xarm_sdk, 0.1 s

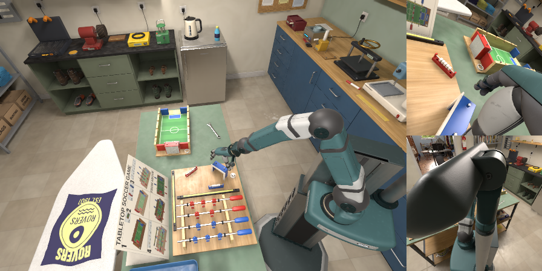R -3 -551 118, 8 -2 -100, -25 -97 0, 96, tips 15 -12 123, 21 106 124, 4 106 125. Base. Camera 605 -318 1053, -60 -32 -74, -43 90 -4
arm.set_servo_cartesian([-3.2, -550.8, 117.9, 179.8, -4.7, -14.8])
arm.set_gripper_position(850)
arm.move_thumb(14.6, -12.2, 122.8)
arm.move_index(21.1, 105.6, 124.3)
arm.move_middle(4.1, 106.0, 125.3)
base.move(0.0, 0.0, 0.0)

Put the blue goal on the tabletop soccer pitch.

arm.set_servo_cartesian([-3.4, -550.9, 113.3, 179.9, -4.7, -14.7])
arm.move_thumb(14.7, -12.2, 122.8)
arm.move_index(21.0, 106.3, 124.7)
